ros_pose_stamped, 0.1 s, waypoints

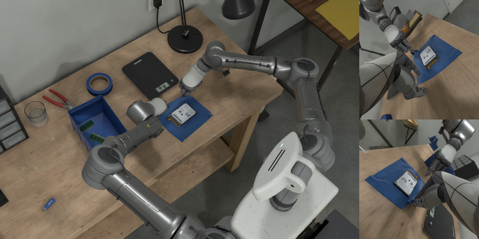R 665 -258 50, 21 6 -98, -6 100 4, 0, tips 17 41 136, 18 55 136, 7 49 67, -11 46 60. L 661 -80 54, 23 -3 -97, -4 100 -4, 25, tips 14 -22 134, 16 -80 136, 7 -47 80, -11 -44 71. Base. Camera -21 543 1586, 34 -38 -86, -68 -73 5
right_pose: {position: {x: 0.6654, y: -0.2575, z: 0.0505}, orientation: {x: -0.030, y: 0.994, z: 0.026, w: 0.106}}
right_gripper: {position: 0.0000}
right_thumb: {thumb_x: 0.0167, thumb_y: 0.0405, thumb_z: 0.1359}
right_index: {index_x: 0.0185, index_y: 0.0549, index_z: 0.1355}
right_middle: {middle_x: 0.0068, middle_y: 0.0488, middle_z: 0.0674}
right_ring: {ring_x: -0.0107, ring_y: 0.0462, ring_z: 0.0600}
left_pose: {position: {x: 0.6612, y: -0.0804, z: 0.0542}, orientation: {x: -0.021, y: 0.993, z: -0.018, w: 0.115}}
left_gripper: {position: 0.0253}
left_thumb: {thumb_x: 0.0139, thumb_y: -0.0219, thumb_z: 0.1337}
left_index: {index_x: 0.0164, index_y: -0.0796, index_z: 0.1358}
left_middle: {middle_x: 0.0066, middle_y: -0.0473, middle_z: 0.0801}
left_ring: {ring_x: -0.0111, ring_y: -0.0437, ring_z: 0.0712}
base: {forward: 0.0000, left: 0.0000, turn_left: 0.000}

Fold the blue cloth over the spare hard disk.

right_pose: {position: {x: 0.6739, y: -0.2577, z: 0.0499}, orientation: {x: -0.029, y: 0.996, z: 0.025, w: 0.083}}
right_gripper: {position: 0.0003}
right_thumb: {thumb_x: 0.0195, thumb_y: 0.0655, thumb_z: 0.1271}
right_index: {index_x: 0.0218, index_y: 0.0343, index_z: 0.1264}
right_middle: {middle_x: 0.0068, middle_y: 0.0481, middle_z: 0.0681}
right_ring: {ring_x: -0.0107, ring_y: 0.0463, ring_z: 0.0600}
left_pose: {position: {x: 0.6723, y: -0.0777, z: 0.0551}, orientation: {x: -0.026, y: 0.995, z: -0.017, w: 0.092}}
left_gripper: {position: 0.0247}
left_thumb: {thumb_x: 0.0141, thumb_y: -0.0215, thumb_z: 0.1337}
left_index: {index_x: 0.0167, index_y: -0.0800, index_z: 0.1364}
left_middle: {middle_x: 0.0062, middle_y: -0.0474, middle_z: 0.0800}
left_ring: {ring_x: -0.0111, ring_y: -0.0437, ring_z: 0.0713}
base: {forward: 0.0001, left: -0.0010, turn_left: 0.000}
